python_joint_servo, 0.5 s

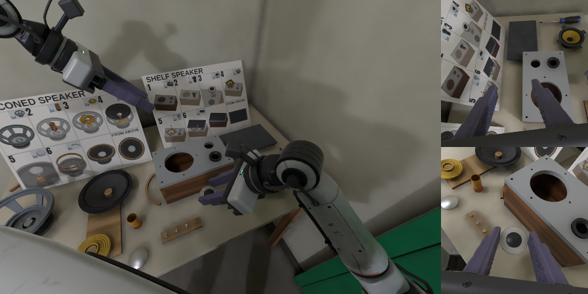R joints 36 6 -49 116 -130 91 -11, 357 126 129, 6 64 -77, 99 -10 0, 48. L joints 93 89 -74 112 -72 70 -16, 470 346 293, 49 -41 -77, -64 -77 0, 60. Torso joints 366. Base. Head 18 46. Camera 147 25 536, 66 22 -72, 31 -95 0
right.servo_j([0.631, 0.109, -0.850, 2.018, -2.266, 1.582, -0.197])
right.gripper.move(0.048)
left.servo_j([1.623, 1.546, -1.285, 1.947, -1.253, 1.216, -0.279])
left.gripper.move(0.060)
torso.move(0.366)
base.move(0.000, 0.000, 0.000)
head.move(0.318, 0.801)

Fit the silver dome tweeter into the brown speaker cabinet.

right.servo_j([0.826, -0.051, -0.794, 1.724, -2.333, 1.565, -0.117])
right.gripper.move(0.038)
left.servo_j([1.624, 1.545, -1.284, 1.946, -1.253, 1.218, -0.279])
head.move(0.317, 0.801)
